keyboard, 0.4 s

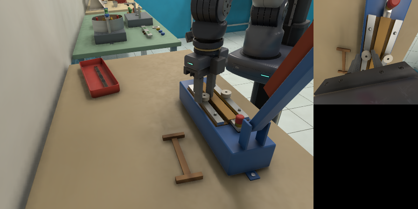R 111 299 504, 0 100 0, 79 0 62, 34. Base. Camera 399, -3 54 84, 100 5 0

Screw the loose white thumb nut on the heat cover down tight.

> q49
